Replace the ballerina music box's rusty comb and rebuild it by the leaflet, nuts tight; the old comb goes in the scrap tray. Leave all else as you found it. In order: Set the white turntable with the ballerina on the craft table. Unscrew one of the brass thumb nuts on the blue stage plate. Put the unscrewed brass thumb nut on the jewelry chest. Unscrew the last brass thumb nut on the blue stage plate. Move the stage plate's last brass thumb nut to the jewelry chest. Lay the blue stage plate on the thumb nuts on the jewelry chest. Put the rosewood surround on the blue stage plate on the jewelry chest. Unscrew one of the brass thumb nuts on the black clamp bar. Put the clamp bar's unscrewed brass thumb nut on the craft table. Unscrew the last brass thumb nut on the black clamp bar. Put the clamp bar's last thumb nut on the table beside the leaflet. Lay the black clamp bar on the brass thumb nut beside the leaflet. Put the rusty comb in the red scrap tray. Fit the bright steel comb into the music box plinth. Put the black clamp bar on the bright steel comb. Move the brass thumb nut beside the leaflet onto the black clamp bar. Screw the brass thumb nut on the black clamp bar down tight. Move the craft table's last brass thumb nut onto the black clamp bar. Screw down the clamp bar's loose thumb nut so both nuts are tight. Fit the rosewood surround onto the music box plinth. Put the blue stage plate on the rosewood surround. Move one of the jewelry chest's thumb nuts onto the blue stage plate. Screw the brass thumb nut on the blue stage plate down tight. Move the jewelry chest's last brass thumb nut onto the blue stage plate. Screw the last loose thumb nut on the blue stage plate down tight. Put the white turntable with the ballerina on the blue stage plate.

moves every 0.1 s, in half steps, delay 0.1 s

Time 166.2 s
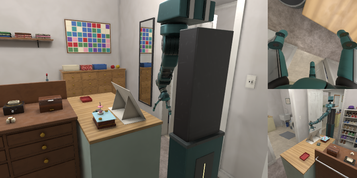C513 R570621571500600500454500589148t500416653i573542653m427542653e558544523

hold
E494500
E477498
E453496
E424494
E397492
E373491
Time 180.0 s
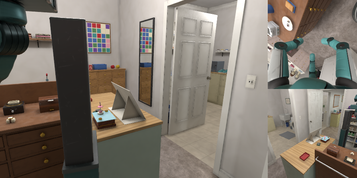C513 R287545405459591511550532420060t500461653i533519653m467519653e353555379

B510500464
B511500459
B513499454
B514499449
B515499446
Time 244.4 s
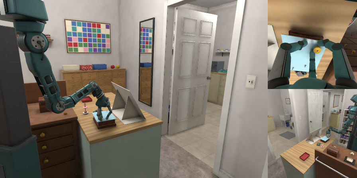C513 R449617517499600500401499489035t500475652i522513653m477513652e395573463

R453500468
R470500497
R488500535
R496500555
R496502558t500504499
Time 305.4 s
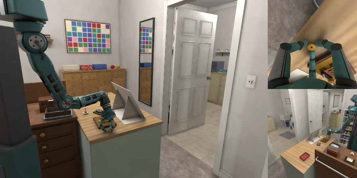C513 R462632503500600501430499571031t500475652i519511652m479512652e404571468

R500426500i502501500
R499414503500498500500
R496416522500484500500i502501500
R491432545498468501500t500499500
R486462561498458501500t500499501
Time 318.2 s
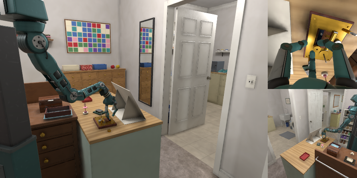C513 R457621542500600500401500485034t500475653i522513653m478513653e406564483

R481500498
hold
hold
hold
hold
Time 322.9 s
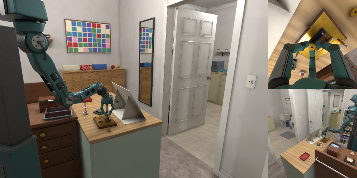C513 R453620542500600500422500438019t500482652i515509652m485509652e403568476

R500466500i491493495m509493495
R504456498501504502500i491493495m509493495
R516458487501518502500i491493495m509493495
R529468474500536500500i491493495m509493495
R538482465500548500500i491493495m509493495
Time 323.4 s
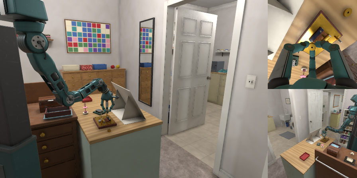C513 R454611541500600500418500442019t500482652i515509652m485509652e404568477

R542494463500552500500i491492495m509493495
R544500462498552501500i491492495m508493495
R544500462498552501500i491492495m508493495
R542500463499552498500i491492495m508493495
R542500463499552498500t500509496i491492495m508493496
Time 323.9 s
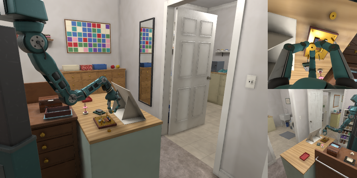C513 R466609531499600501401499486019t500482652i515509652m485509652e408566478

R541502462498552501500i491492495m508493496
R542508463498550501500i491492495m508493496
R538530465500548500500i491492495m509493495
R532552470499540498500i491492495m509493495
R519568484499524498500i491492495m509493495
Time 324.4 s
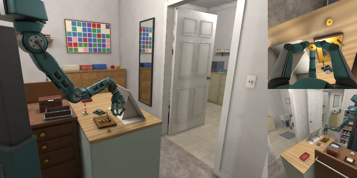C513 R477612521499600501406499533019t500482652i515509652m485509652e415563479

R506572495i491492495m508493495
R500562500i491492495m508493495
R498546501500500500500i491492495m508493495
R498532501i491492495m508493496
R500524500i491492495m508493496
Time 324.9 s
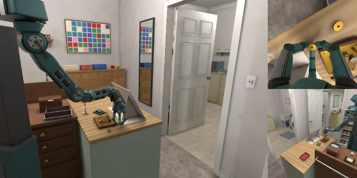C513 R479629519500600500410500543019t500482652i515509652m485509652e417562480

R500518500i491492495m508493496
R500512500i492492495m508492495
R500506500i492492495m508492495
Ri491492495m508492495
Ri491492495m508492495
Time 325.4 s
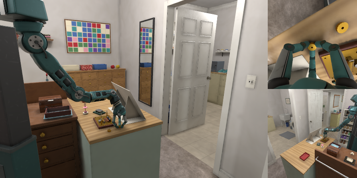C513 R479633519500600500410500543019t500482652i515509652m485509652e417561481

R500502500i492492495m508492495
Ri492492495m508492495
Ri492492495m508492495
Rt500507498i494494497m506494497
Rt500502499i498498499m502498499
Rt500499500i501500500m499500500
Rt500498500i501501500m499501500
Rt500498500i502501500m498501500
Rt500497500i502501500m498501500
Rt500495500i505503500m495503500
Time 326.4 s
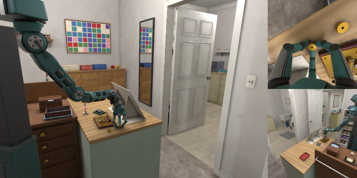C513 R479633519500600500410500543022t500480652i516509652m483510652e417561481

Rt500494500i506504500m494503500
Rt500494501i507504501m494503501
Rt500495501m495503501
Rt500496501i504502501
Rt500499500i499500500m501500500
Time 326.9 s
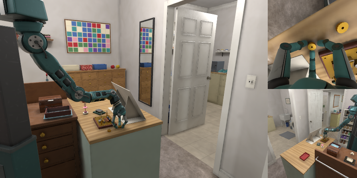C513 R479633519500600500410500543035t500474652i522513652m478513652e417561481

Rt500505499i494497498m506496498
Rt500509497i490494496m511494496
Rt500509497i490494496m511494496
Rt500497502i504502502m496502502
Ri507504503m493504503
Rt500494503i508505503m491505503
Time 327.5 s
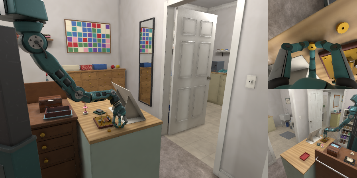C513 R479633519500600500410500543021t500479650i516509650m484509650e417561481

R500488500t500489502i507504501m492505501
R500466500t500483501i510506500m487507500
R502438499t500483500i512507500m487508500
R500418500t500485499i515509500m486508500
R494412505500492500500t500486499i516509500m486508500
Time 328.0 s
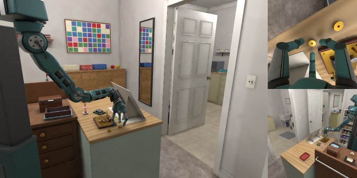C513 R479626519500600500410500543056t500462653i530517652m469518652e416562480

R484418517500478500500t500488499i514508500m487507500
R474440529498464501500t500492500
R469470536498454501500
R466490539498450501500
R464498540501450502500
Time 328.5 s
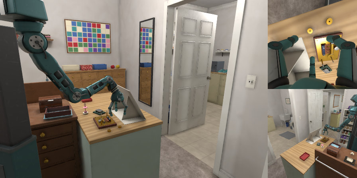C513 R474608524500600500402500520092t500445653i547527653m453527653e413563480

R466498539503450501500
R467500537502452499500
R468500534500456500500
R471500532500460500500
R478506527500468500500
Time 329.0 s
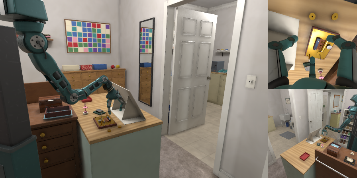C513 R465608534500600500403500475093t500445653i548527653m453527653e409565479

R483516520501474502500
R488522513501484502500
R494526505
R498520501502498499500
R500510500
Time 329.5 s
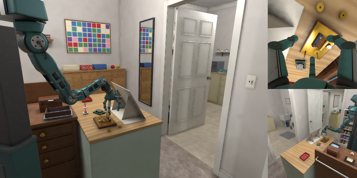C513 R461612539500600500410500456093t500445653i548527653m453527653e407566479

hold
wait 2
Rt500509500i499500500m501500500
Rt500504502
Rt500504502
Rt500503502
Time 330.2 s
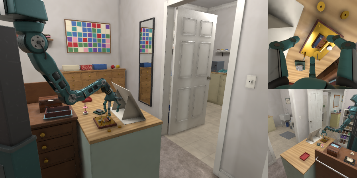C513 R461613539500600500410500456089t500451653i547527653m453527653e407566479

Rt500506501
Rt500507500
Rt500508500
Rt500507500
Rt500507500
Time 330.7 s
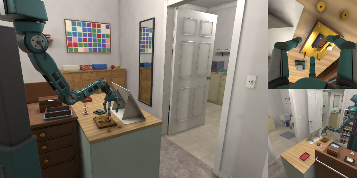C513 R461613539500600500410500456084t500458655i547527653m453527653e407566479

Rt500507500
Rt500507500
Rt500507499
R500502500t500508499
R500512500t500508499
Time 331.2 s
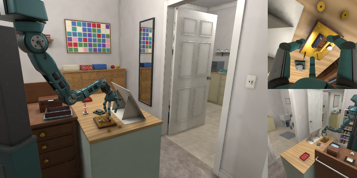C513 R461613539500600500410500456076t500469655i547527653m453527653e407566479

R500524500t500508499
R500534500t500508499
R500538500t500506499
R500536500
R500530500500498500500
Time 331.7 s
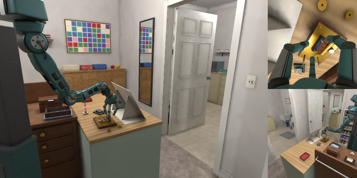C513 R461620539500600500410500456068t500481653i547527653m453527653e406567478

R500524500
R500518500
hold
R500502500
hold
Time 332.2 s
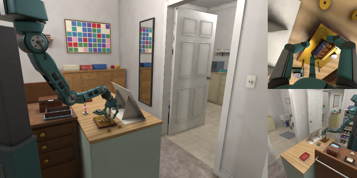C513 R461626539500600500411500455067t500482653i547527653m453527653e406567478

hold
Ri493496500m507496500
hold
Ri493496500m507496500
Ri494497500m506497500
Ri494496500m506496500
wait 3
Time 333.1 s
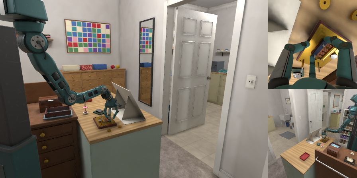C513 R461625539500600500411500455057t500482653i541524653m460523653e406567478

hold
R500496500
R500490500
R500486500
R500482500
R500480500
R500476500
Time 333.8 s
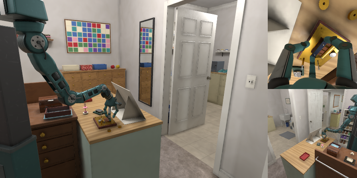C513 R461623539500600500411500455057t500482653i541523653m460523653e406567478

R500464500
R500450500
R500432500
R500414500
R503402501
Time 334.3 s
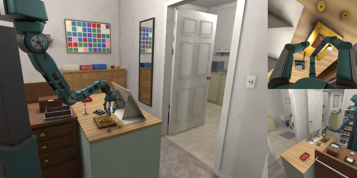C513 R461611539500600500411500455057t500482653i541523653m460523653e407566479

R502398499
R500398500
R504400498498502501500
R521410483498510501500
R539428467498520501500
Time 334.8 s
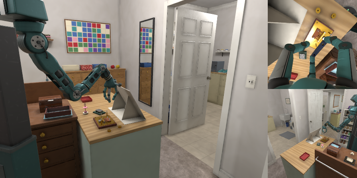C513 R462584539500600501411501455057t500482653i541523653m460523653e412561485

R555460454499528503500
R567486446501532502500
R572500442500534500500
R568510444499534498500
R554538455499528498500
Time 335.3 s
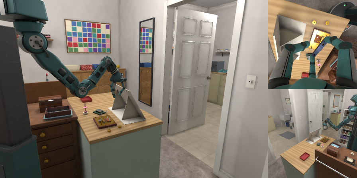C513 R476574526499600501402500479057t500482653i541523653m460523653e422556485

R538568468500520500500
R519592484
R506600495
R498600501499500498500
R498598501
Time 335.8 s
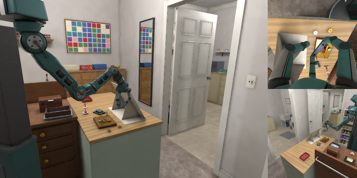C513 R486593519499600501400499495057t500482653i541523653m460523653e421560479

R498590501
R497578499
R498564501
R498554501
R498542501
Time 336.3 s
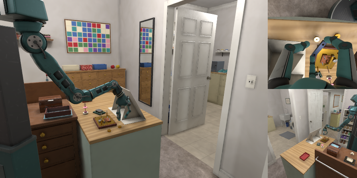C513 R485616519499600500400499495057t500482653i541523653m460523653e418563476

R498530501
R500514500
hold
hold
hold
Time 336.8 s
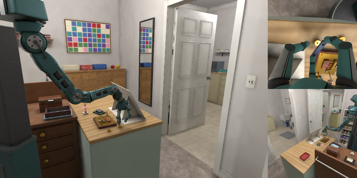C513 R485623519500600500400500495057t500482653i541523653m460523653e417564476

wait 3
R499508498
R497518499500502500500
R497526499
R499526498500502500500
R499524498
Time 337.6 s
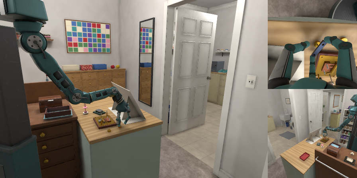C513 R485627519500600500400500496057t500482653i541523653m460523653e417564476

R500520500
R500516500
R500512500
hold
hold
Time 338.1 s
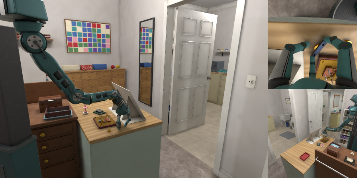C513 R485631519500600500400500496057t500482653i541523653m460523653e417563476

hold
R500502500
hold
Ri507504500m493504500
hold
Ri507504500m493504500
hold
Ri501500500m499501500
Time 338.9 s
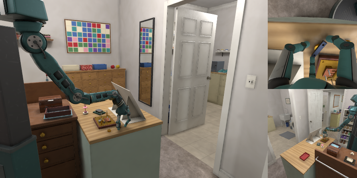C513 R485631519500600500400500496066t500482653i547527653m454527653e418563476

hold
hold
Ri499499499m501500499
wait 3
R498472501
R498444501
R496420502
R492410506498496501500
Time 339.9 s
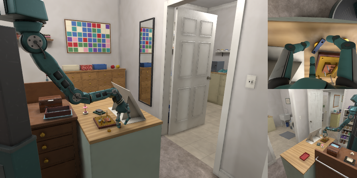C513 R485626519500600501400500496066t500482653i546527652m454527652e417564475

R470422524498484501500
R445448543500474500500
R430476553500468500500
R428492554498466501500
R434498551498468501500
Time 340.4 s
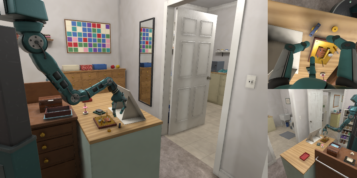C513 R475609527501600500402501479066t500482653i546527652m454527652e412565477

R442502545501472502500
R454510534501478502500
R466518526501484502500
R482524513501492502500
R494526505
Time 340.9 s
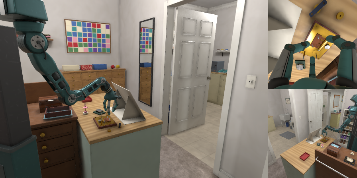C513 R460611538500600500410500457066t500482653i546527652m454527652e406567478

R500518500
hold
hold
hold
hold
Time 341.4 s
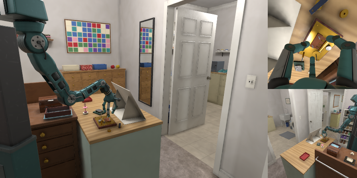C513 R460614538500600500410500456066t500482653i546527652m454527652e406567478

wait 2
R500512500
R500526500
R500536500499498498500
R500538500
R498536501
